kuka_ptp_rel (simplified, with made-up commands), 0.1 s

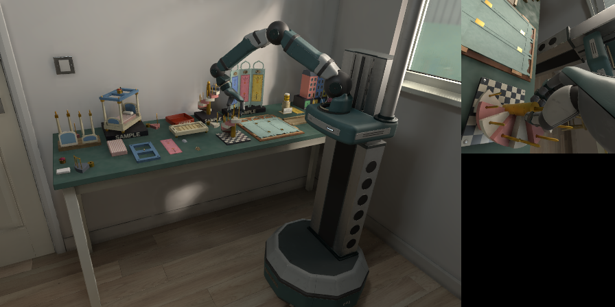R joints 51 51 79 85 152, 362 -374 930, 21 19 -96, -87 49 -9, 18, tips 15 29 124, 21 62 125, 4 62 125. Torso joints 672. Base. Camera 1008 1029 1479, -37 -82 -45, -92 40 3

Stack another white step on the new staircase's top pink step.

GRIP(19.6)
SET_thumb({thumb_x 1.0, thumb_y -2.2, thumb_z 0.0})
SET_index({index_x 0.1, index_y 3.1, index_z 0.0})
SET_middle({middle_x 0.0, middle_y 3.1, middle_z 0.0})
